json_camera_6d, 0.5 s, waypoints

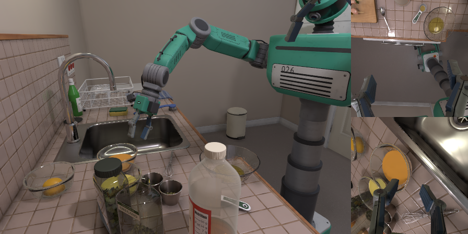R -131 62 783, -29 96 2, 66 19 73, 43. L 282 -143 433, 3 94 35, -49 -29 82, 116. Base. Camera 1327, -3 -94 -35
{"right": {"position": [-0.131, 0.062, 0.783], "rotation": [-0.690, -0.228, 0.687, 0.661, 0.188, 0.726], "gripper": 0.043}, "left": {"position": [0.282, -0.143, 0.433], "rotation": [-0.873, 0.197, -0.446, -0.486, -0.288, 0.825], "gripper": 0.116}, "base": [0.000, 0.000, 0.000]}

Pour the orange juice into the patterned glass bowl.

{"right": {"position": [-0.133, 0.068, 0.783], "rotation": [-0.690, -0.228, 0.687, 0.659, 0.194, 0.727], "gripper": 0.043}, "left": {"position": [0.282, -0.144, 0.433], "rotation": [-0.873, 0.196, -0.446, -0.486, -0.289, 0.825], "gripper": 0.116}, "base": [0.000, 0.000, 0.000]}
